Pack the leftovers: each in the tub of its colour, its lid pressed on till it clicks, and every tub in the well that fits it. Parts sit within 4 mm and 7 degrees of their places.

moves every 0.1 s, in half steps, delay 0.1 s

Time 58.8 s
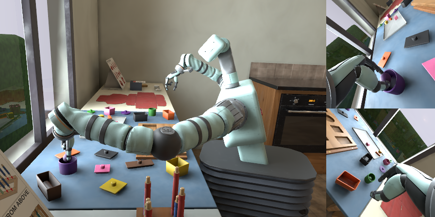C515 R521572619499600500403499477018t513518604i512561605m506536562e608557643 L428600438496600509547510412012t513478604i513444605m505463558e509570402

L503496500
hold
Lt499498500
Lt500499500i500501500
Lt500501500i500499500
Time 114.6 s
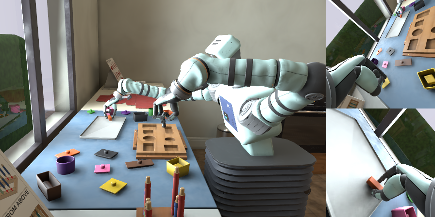C515 R434610583500600499407500463010t513523604i513555605m506536562e523580616 L508564426500600500589500455000t518463568i515460605m505463563e600522398

hold
Rt500503500
Rt500501500i500497499m500500499
Rt500502500i500496499m500500498
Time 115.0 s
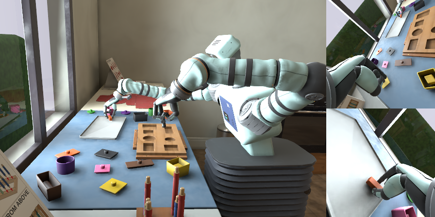C515 R434610583500600499407500463006t513525604i513553605m506536562e523580616 L508564426500600500589500455000t518463568i515460605m505463563e600522398

Rm500500497
hold
Rt500503499m500500498
Rm500500498
R503494503
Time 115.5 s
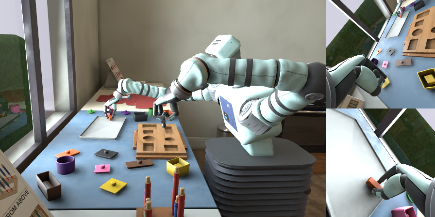C515 R434610583500600499407500463006t513525604i513551605m506536559e523580616 L508564426500600500589500455000t518463568i515460605m505463563e600522398

R504476501
R510454501
R530442507
R551442514
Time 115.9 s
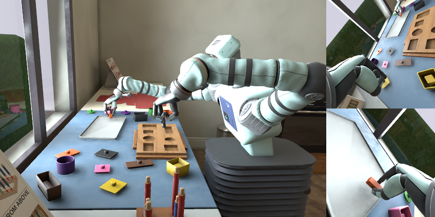C515 R434605583500600499407500464006t513525604i513551605m506536558e523578617 L508564426500600500589500455000t518463568i515460605m505463563e600522398

R578460521500498500500
R603478527
R619488531
R626492533499498499500
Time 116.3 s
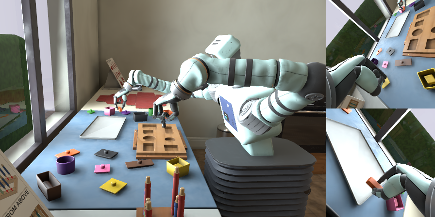C515 R450597587499600500407499463006t513525604i513551605m506536558e534575631 L508564426500600500589500455000t518463568i515460605m505463563e600522398

R630494534
R626494533
R605494525500498497500
R581494518e585386514
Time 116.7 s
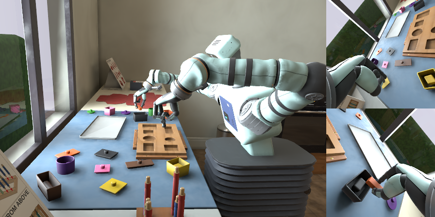C515 R478596594498600499407498462006t513525604i513551605m506536558e558563648 L508564426500600500589500455000t518463568i515460605m505463563e600522398

R569496513500496497500e574324475
R572496513e569314442
R593492523e583356436
R609490530 L504498499
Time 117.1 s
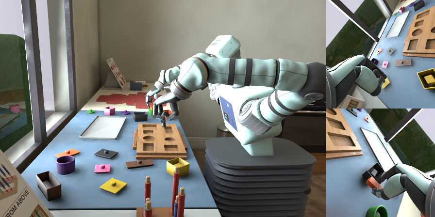C515 R497595598500600500408500460006t513525604i513551605m506536558e581522640 L508565426500600500589500455000t518463568i515460605m505463563e599522398

R600490530
R576498523
R548510514
R527518507
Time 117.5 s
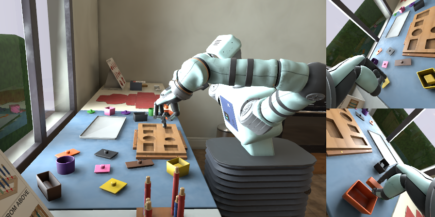C515 R515594603499600499408499461006t513525604i513551605m506536558e596515635 L508564426500600500589500455000t518463568i515460605m505463563e599522397

R513512504
hold
hold
R503496500500498500500
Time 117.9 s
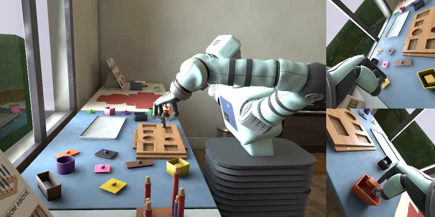C515 R518598604500600499408500460006t513525604i513551605m506536558e598515634 L508564426500600500589500455000t518463568i515460605m505463563e599522397

R501502501500496500500
R501510501501494499500
R501514501
R503512500
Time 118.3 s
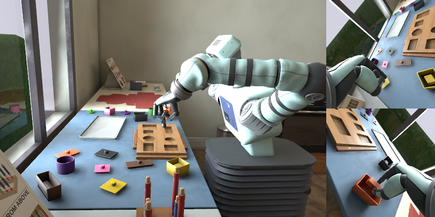C515 R518599604500600500409500458006t513525604i513551605m506536558e597516635 L508564426500600500589500455000t518463568i515460605m505463563e599522397

R503504500
hold
Rt500501500i500499500
Rt500499500i500501500
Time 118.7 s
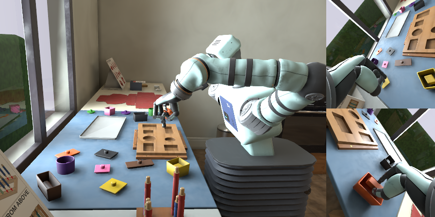C515 R518601604501600500410501457006t513525604i513551605m506536558e596516635 L508564426500600500589500455000t518463568i515460605m505463563e599522398

Rt500498500i500501500
Rt500498500i500502500
Rt500498500i500502500
Rt500499500i500503500m500500501
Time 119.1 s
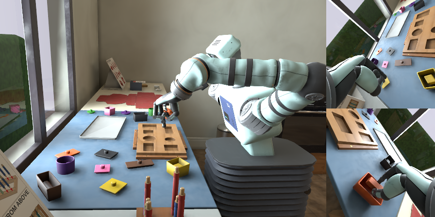C515 R518601604501600500410501457008t513524604i513552605m506536558e596516635 L508564426500600500589500455000t518463568i515460605m505463563e599522398

Ri500503500m500500502
R503494500
R503482500t500499500m500500502
R501468501
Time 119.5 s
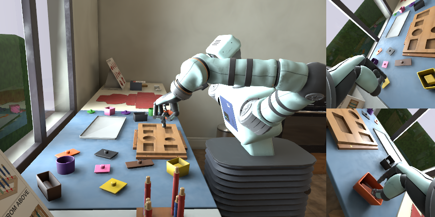C515 R518600604501600500410501457010t513523604i513556605m506536560e596516635 L508564426500600500589500455000t518463568i515460605m505463563e599522398

R501464501m499500502
R503468500
R503480500
hold
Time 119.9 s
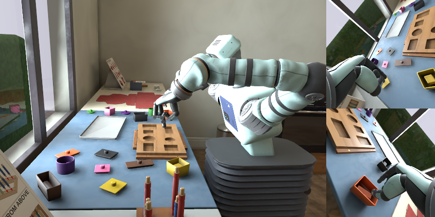C515 R518593604501600500409501458011t513522604i513556605m505536562e601517635 L508564426500600500589500455000t518463568i515460605m505463563e599522397

R501496501
hold
hold
Le494514492
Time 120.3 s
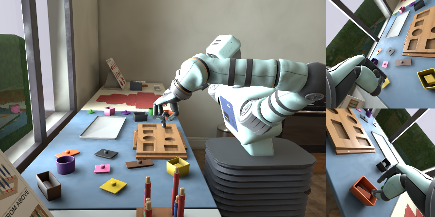C515 R518593604501600500410501457011t513522604i513556605m505536562e601517635 L508564426500600500589500455000t518463568i515460605m505463563e599522397

Le493524484
R500496500 L499498501e487526482
R487482499500496503500 L482504504500496500500e467532479
R473466496500494503500 L462512507500494500500e441556469
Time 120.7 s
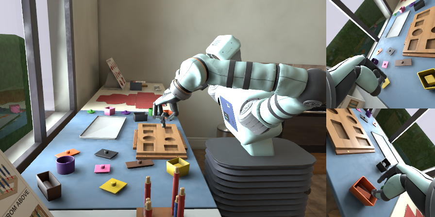C515 R517592604500600500410500457011t513522604i513556605m505536562e601517635 L507564426500600500590500456000t518463568i515460605m505463563e598525395

R459456493500492500500 L443520508500490500500e404622452
R449446492500490500500 L431524507500486500500e380650462
R443442489499488501500 L412530508501482501500e377624496
R445438490499488501500 L394534518499480501500
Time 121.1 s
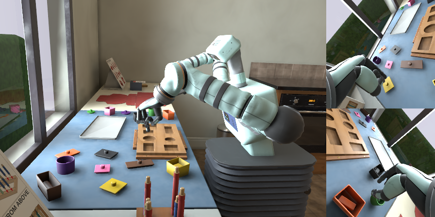C515 R507582602500600500413500451011t513522604i513556605m505536562e595521639 L493570427501600501593499464000t518463568i515460605m505463563e579548387

R455446494499490501500 L384538525497478503500
R466460497499492501500 L381538525497478503500
R480476497 L383538521499478501500
R493488499 L383540518499478501500
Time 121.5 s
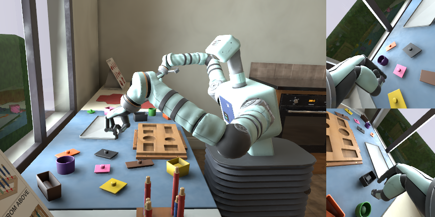C515 R497572600500600499417500445011t513522604i513556605m505536562e583528644 L463580433502600501598498482000t518463568i515460605m505463563e548564399

L384540520499478504500
L384538520499478504500
L394534516497480503500
L407530514496482504500
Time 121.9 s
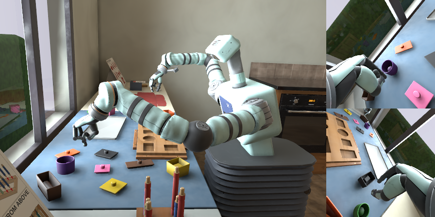C515 R497572600500600500417499445011t513522604i513556605m505536562e583528644 L441589436502600502600498496000t518463568i515460605m505463563e533567413

L428522510497486506500
L449512506499490504500
L472504500499494504500
L492498497
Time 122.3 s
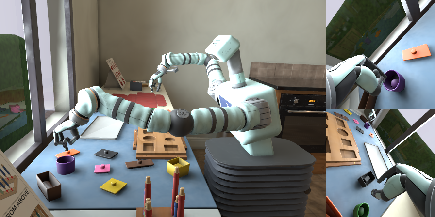C515 R497572600499600499417499445011t513522604i513556605m505536562e583528644 L426594439502600501600498506000t518463568i515460605m505463563e522564433

hold
hold
hold
hold
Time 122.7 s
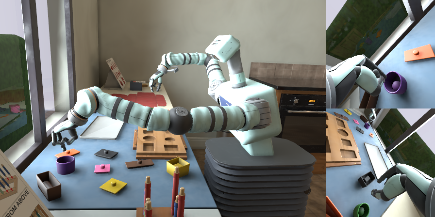C515 R497572600499600499417499445011t513522604i513556605m505536562e583528644 L425594439500600500600500506000t518463568i515460605m505463563e521563435

hold
L507494499
hold
hold
L507500499
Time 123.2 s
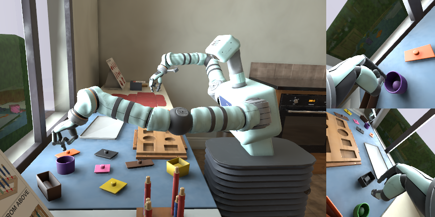C515 R497572600499600499417499445011t513522604i513556605m505536562e583528644 L425594439500600500600500506000t518463568i515460605m505463563e521563434

L514510497499500507500
L521522496497500511500
L525528494499500513500
L525528494501500513500
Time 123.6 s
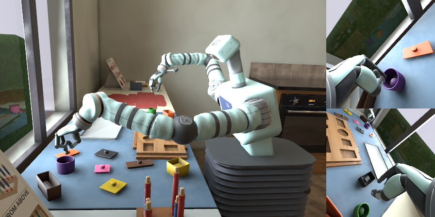C515 R497572600499600499417499445011t513522604i513556605m505536562e583528644 L428599438493600499600507506000t518463568i515460605m505463563e526571425

L520526497501500507500
L511520500
L504514501
L503510500
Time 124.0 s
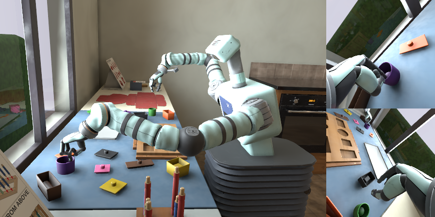C515 R497572600499600499417499445011t513522604i513556605m505536562e583528644 L430603438490599499599510506000t518463568i515460605m505463563e529575420

L501504499
hold
L499498501
L494496500i499499500
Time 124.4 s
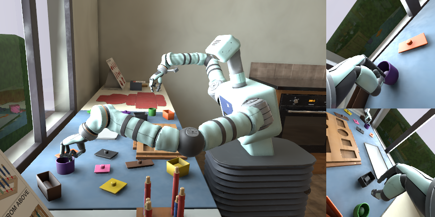C515 R497572600499600499417499445011t513522604i513556605m505536562e583528644 L430605438490599499599510506000t518463568i515460604m505463563e529575421

L492496500
L493496501
L494496500i500501500
L494496500i499500500
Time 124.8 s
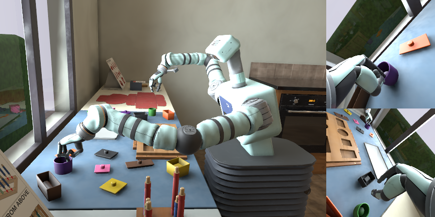C515 R497572600500600499417499445011t513522604i513556605m505536562e583528644 L428605438490600499599510506000t518463568i514460604m505463563e527575423

L493496501i500501500
L492498500i499498500
L492498500
L494500500i499498501
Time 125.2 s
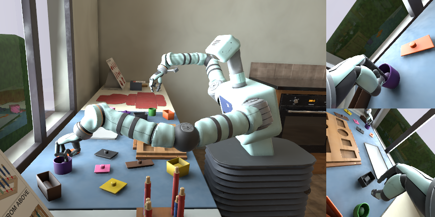C515 R497572600499600499417499445011t513522604i513556605m505536562e583528644 L426604438490600499599510506000t518463568i515462604m505463563e526574426

L497500500i499497501
hold
L504498499i499496501
L504494499
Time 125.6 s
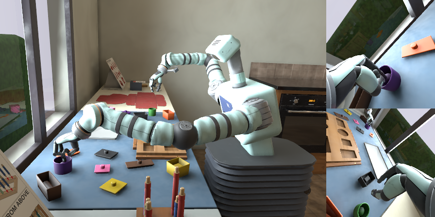C515 R497572600499600499417499445011t513522604i513556605m505536562e583528644 L425604438490599499599510506000t518463568i515460604m505463563e525573428

L501488499500500497500i499498501
L501480499501500493500i499500500
L506466500500500492500i500502500
L508458500500500492500
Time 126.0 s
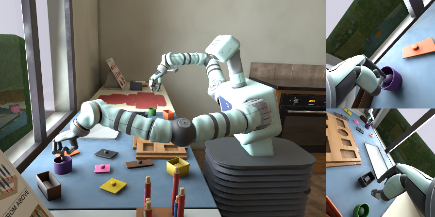C515 R497572600500600499417499445011t513522604i513556605m505536562e583528644 L424601438494600500600506506000t518463568i514459605m505463563e524571429

L508460500500500492500
L507468499500500492500
L506482500
L506492500
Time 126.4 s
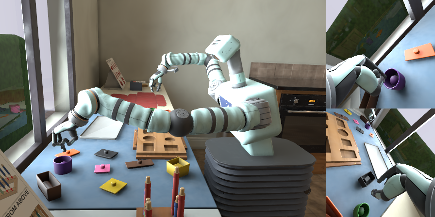C515 R497572600499600499417499445011t513522604i513556605m505536562e583528644 L425594438500600500600500506000t518463568i514459605m505463563e521565434

hold
hold
hold
hold
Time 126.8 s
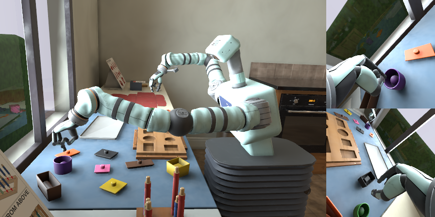C515 R497572600499600499417499445011t513522604i513556605m505536562e583528644 L425594438500600499600500506000t518463568i514459605m505463563e521564434

hold
hold
hold
hold
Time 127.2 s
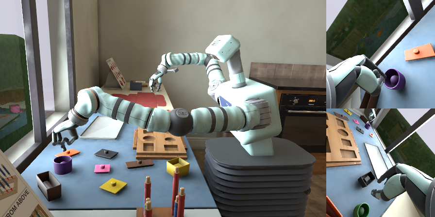C515 R497572600499600499417499445011t513522604i513556605m505536562e583528644 L425594438500600499600500506000t518463568i514459605m505463563e521564434

hold
hold
hold
hold
hold
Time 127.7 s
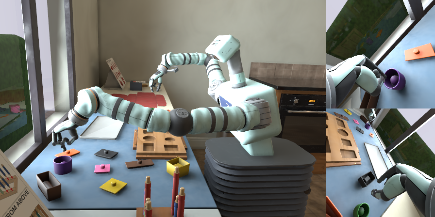C515 R497572600499600499417499445011t513522604i513556605m505536562e583528644 L425594438500600499600500506000t518463568i514459605m505463563e521564434

R504508484500494500500 L524490496501504499500
R504520467500488500500 L548482492501508499500
R504530451501482501500 L572474487500512500500
R506540438503478500500 L592466484500516500500e557514409
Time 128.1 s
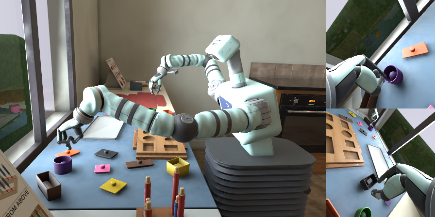C515 R497575596499600500420499440011t513522604i513556605m505536562e581529645 L432592437500600500600500502000t518463568i514459605m505463563e524567427

R506550426501474499500 L607460483501520499500e568502407
R504556422500472500500 L617456482501522499500
R503550426499474501500 L623454482503522497500
R503540438500478500500 L624454480503522497500
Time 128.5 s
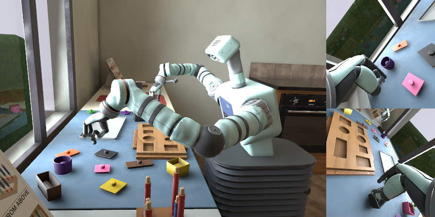C515 R497587579500600500434500425011t513522604i513556605m505536562e567545648 L455583434499600499599501488000t518463568i514459605m505463563e540568406

R504530453500482500500 L624454480501522496500
R506520469500488500500 L624454480501524496500
R503508486 L624454480501524499500
L617456482501522499500
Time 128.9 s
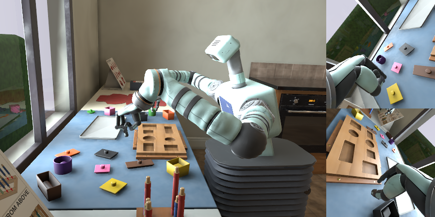C515 R498594570500600501443501418011t513522604i513556605m505536562e556557647 L482574429499600500596501471000t518463568i514459605m505463563e561560391

L589466487501516496500
L558478493501510496500e558454499
L542484494500508497500e542474500
L542486494500508497500e523512494
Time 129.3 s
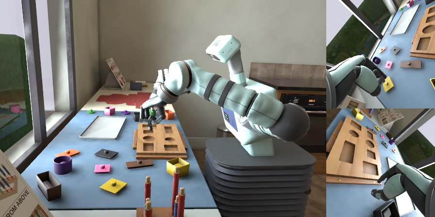C515 R498594570500600501443501418011t513522604i513556605m505536562e555558646 L499568427500600500592501461000t518463568i514459605m505463563e582546387

R503498500 L545484494501508499500
L544484493500508500500
L533488496
L516492499
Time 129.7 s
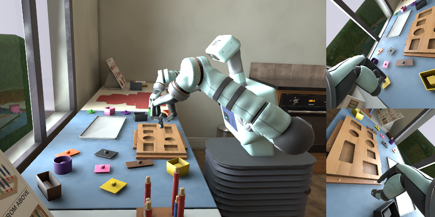C515 R498594570500600501443501418011t513522604i513556605m505536562e555557646 L507565425500600500590500456000t518463568i514459605m505463563e586554385

hold
hold
hold
hold
L504498501
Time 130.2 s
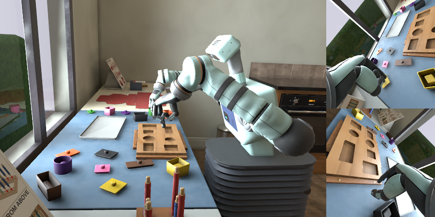C515 R497594570500600501443501418011t513522604i513556605m505536562e555557646 L508564425500600500590500456000t518463568i514459605m505463563e586555385

L503498503
hold
hold
hold
B501501495
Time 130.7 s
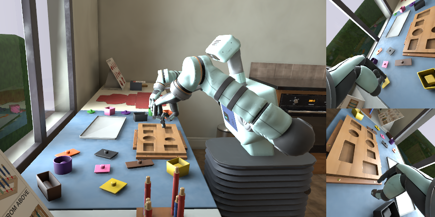C515 R498594570500600501443501418011t513522604i513556605m505536562e555557646 L508565426500600500590500456000t518463568i514459605m505463563e586554385

B503505483
B505509467
B508512453
B510514443
